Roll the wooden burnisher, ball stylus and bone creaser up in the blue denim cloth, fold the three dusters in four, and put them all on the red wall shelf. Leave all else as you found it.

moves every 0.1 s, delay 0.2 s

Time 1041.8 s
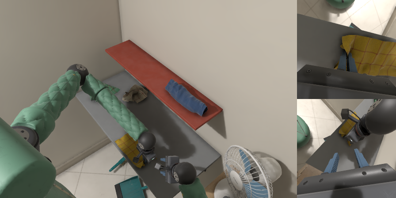C546 R513754384465576554501442582049e568740237 L492790411496600506437493578005e400695481

L494480505498500499500
L493480507497501498500
L491480509496500497500
L490481510496500496500
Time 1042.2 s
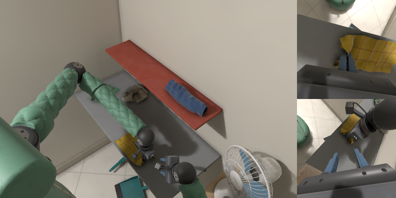C546 R513754384465576554501442582049e568740237 L490784413496600504437494577004e396692482

L489483510495500496500
L489484512494500495500e469489501
L488486513493500495500e467489500
L487488514493500494500e463489499
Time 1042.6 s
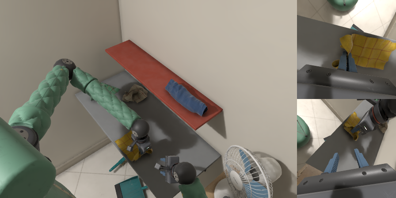C546 R513753384465576554501442582049e568740237 L486777417501600498437502578004e384688483

L486490514493500494500
L486493514492499494500
L486496514492499494500
L487498516492500493500
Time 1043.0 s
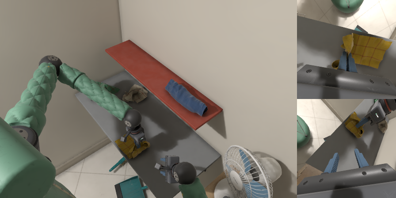C546 R513753384465576554501442582049e568740237 L481772423510599488438515577004e367682482

L487500516492500493500
L486503515491500493500
L487505513491500494500
L487508514492500494500
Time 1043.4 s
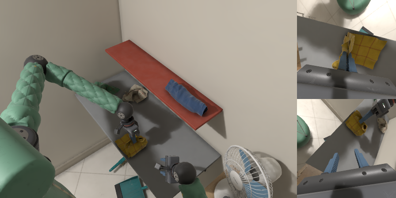C546 R513754384465576554501442582049e568740237 L475772430519595477440530574004e350680479

L488509513493500494500
L488511513493499494500
L489512511493500494500
L491512510493500494500
